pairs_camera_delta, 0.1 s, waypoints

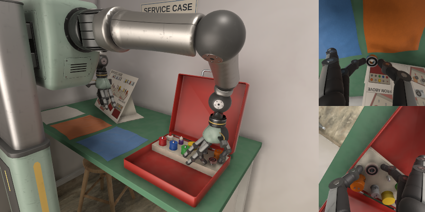R 203 207 756, -2 95 31, -99 1 -10, 42, tips 0 -31 145, 23 101 131, 0 29 146, -23 102 129. L -313 -17 1111, -3 95 32, -65 -26 71, 26, tips 0 23 145, 23 -87 141, 0 -21 147, -23 -87 141. Base. Camera 481, 2 -95 -31

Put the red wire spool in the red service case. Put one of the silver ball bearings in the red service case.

R: position x=+0 y=-13 z=-4 grip=+1 thumb thumb_x=+0 thumb_y=-1 thumb_z=+0 index index_x=+0 index_y=+2 index_z=-2 middle middle_x=+0 middle_y=+0 middle_z=+0 ring ring_x=+0 ring_y=-1 ring_z=+1 | L: position x=+1 y=+0 z=+0 rotation rx=-0.4 ry=+0.0 rz=+0.1 grip=-14 thumb thumb_x=+0 thumb_y=-8 thumb_z=-3 index index_x=+0 index_y=-2 index_z=-1 middle middle_x=+0 middle_y=+12 middle_z=-4 ring ring_x=+0 ring_y=-2 ring_z=-1 | base forward=+0 left=+0 turn_left=+0.0
